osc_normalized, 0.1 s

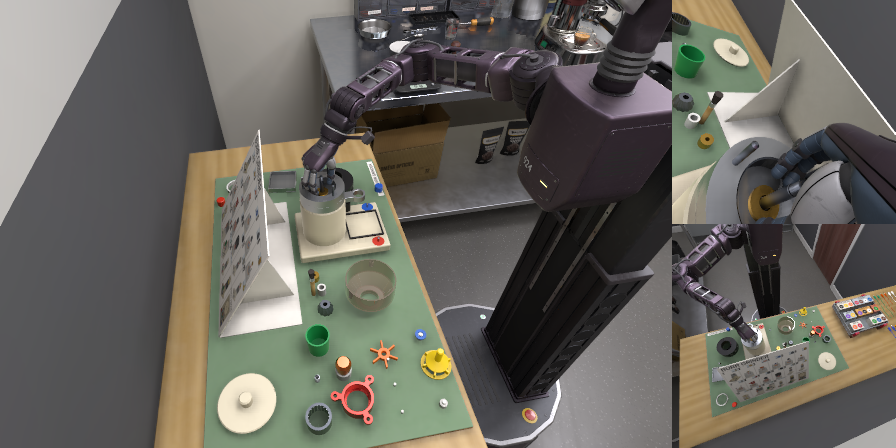R 517 -213 1003, 0 0 -100, 86 50 -1, 33, tips 13 15 105, 20 62 106, 5 61 105, -8 35 50, -18 34 45. Base. Camera 595 539 1665, -10 -68 -73, -99 17 -2

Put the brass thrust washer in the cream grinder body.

[0.000, 0.000, 0.000, 0.000, 0.000, 0.000, 0.15, 0.000, 0.000, 0.000, 0.000, 0.000, 0.000, 0.000, 0.000, 0.000, 0.000, 0.000, 0.000, 0.000, 0.000, 0.000, 0.000, 0.000, 0.000]
